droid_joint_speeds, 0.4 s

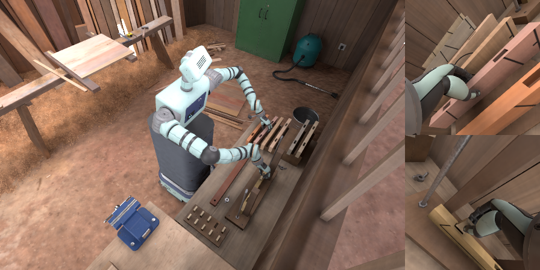R joints 93 24 -97 74 68 -68 105, 609 7 117, 3 -4 -100, 100 5 3, 6, tips 13 31 104, 17 49 105, 3 49 105. L joints 5 73 -24 114 37 -46 67, 445 387 63, 13 0 -99, -99 1 -13, 17, tips 12 -34 104, 18 -63 105, 3 -64 106. Torso joints 215. Base. Camera 710 -736 1286, -38 51 -77, 80 60 0

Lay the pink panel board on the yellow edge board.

[-0.04, -0.02, -0.01, -0.02, -0.07, 0.03, 0.03, 1.00, 0.000, 0.000, 0.000, 0.000, 0.000, 0.000, 0.000, 0.000, 0.000, 0.00, 0.00, 0.00, 0.00, 0.00, 0.00, 0.00, 0.97, 0.000, 0.000, 0.000, 0.000, 0.000, 0.000, 0.000, 0.000, 0.000, 0.000, 0.000, 0.000, 0.000]
